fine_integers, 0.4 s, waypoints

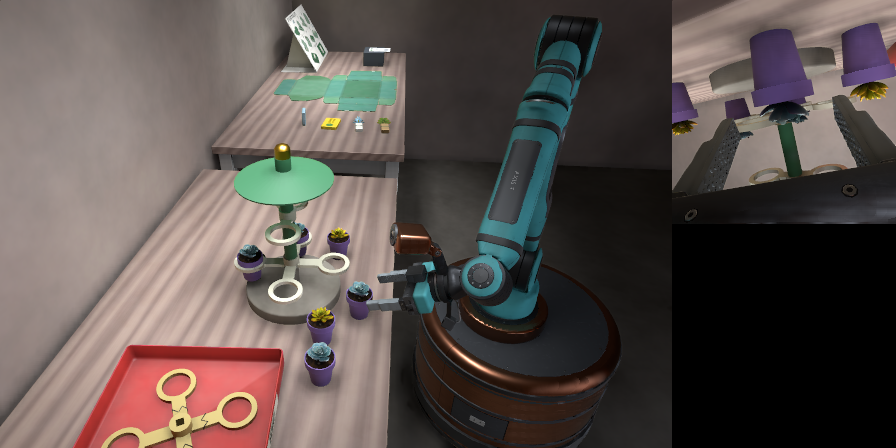R 535 211 77, 79 -49 -38, 53 85 0, 78. Base. Camera 779 913 747, -18 -81 -56, -97 22 -1
53543,21130,7749,5403,18997,-3660,7759,0,0,0

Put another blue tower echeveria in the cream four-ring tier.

56771,19040,6219,5308,18938,-3604,7759,-3,-6,0
